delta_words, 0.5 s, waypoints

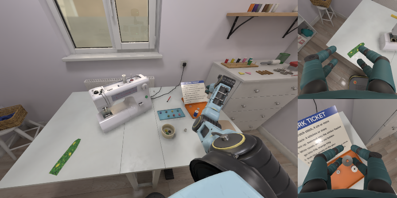R 489 458 632, 23 74 63, 94 0 -35, 15, tips 18 -16 131, 19 16 131, -19 18 131, -19 -18 132. L -478 294 98, -41 77 50, 77 0 63, 51, tips 19 34 131, 19 -33 131, -19 -33 131, -19 33 131. Base. Head -34 40. Camera 1374, 0 65 76, 100 0 0

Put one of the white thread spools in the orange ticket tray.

R right 33 down 96 away 1 tipnear 1 cw 2 close 1i500500500m500485494r500515495 L right 0 tipaway 0 close 1t500500500i500499500m500500500r500500500 B500500500
